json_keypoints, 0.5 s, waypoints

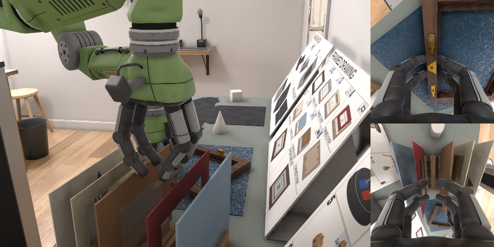R 571 -310 180, -4 1 -100, -99 15 4, 14, tips 18 -15 147, 18 15 146, -18 15 146, -18 -15 146. L 474 -47 18, 2 1 -100, 50 86 2, 15, tips 19 14 146, 18 -17 146, -18 -15 146, -18 19 147. Base. Camera 725 -710 383, -26 91 -33, 96 26 -4
{"right": {"points": [575.0, -310.4, 299.6, 587.4, -312.1, 179.0, 553.6, -307.1, 180.3], "thumb": [18.4, -15.3, 146.6], "index": [18.4, 14.9, 146.2], "middle": [-18.4, 14.6, 146.3], "ring": [-18.4, -14.6, 146.3]}, "left": {"points": [472.3, -48.6, 137.8, 483.0, -31.9, 18.2, 465.4, -61.9, 17.5], "thumb": [19.0, 14.0, 146.4], "index": [18.4, -16.8, 146.2], "middle": [-18.4, -14.9, 146.4], "ring": [-18.4, 18.8, 146.9]}, "base": [0.0, 0.0, 0.000]}

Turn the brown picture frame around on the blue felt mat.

{"right": {"points": [575.3, -310.5, 299.4, 587.7, -312.1, 178.9, 554.0, -307.2, 180.2], "thumb": [18.4, -15.2, 146.4], "index": [18.4, 15.2, 146.3], "middle": [-18.4, 14.8, 146.4], "ring": [-18.4, -14.8, 146.4]}, "left": {"points": [437.6, -4.6, 135.3, 447.0, -1.3, 15.3, 428.0, -8.4, 15.3], "thumb": [18.5, -13.9, 130.5], "index": [18.4, 23.1, 123.2], "middle": [-18.4, 24.2, 122.5], "ring": [-18.4, -23.6, 121.7]}, "base": [0.0, 0.1, 0.000]}
